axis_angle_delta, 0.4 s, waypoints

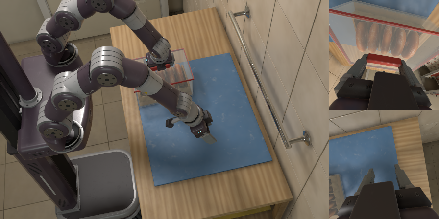R 551 -246 190, 42 0 -91, 1 -100 0, 60. L 432 131 153, -2 42 -91, -100 -4 0, 89. Base. Camera 365 -935 1392, 3 56 -83, 98 -17 -8

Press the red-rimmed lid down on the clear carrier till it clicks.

right position: 0.0 0.0 0.0
left position: 0.0 0.0 -0.7; rotation: -0.22 -0.62 -0.75 0.1; gripper: 7.9
base: 0.0 0.0 0.0
